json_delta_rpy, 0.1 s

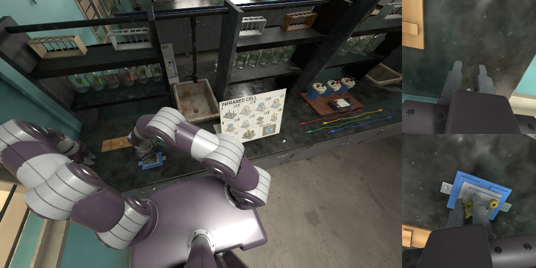R 359 174 78, 1 0 -100, -51 86 0, 15. L 409 487 112, -1 -1 -100, -100 -2 1, 24. Base. Camera 10 -13 786, 52 -13 -84, -24 -97 0

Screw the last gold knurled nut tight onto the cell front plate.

{"right": {"position": {"x": 0.0, "y": 0.5, "z": -0.3}, "rotation": {"roll": 0.0, "pitch": 0.0, "yaw": 0.5}, "grip": 0.10}}
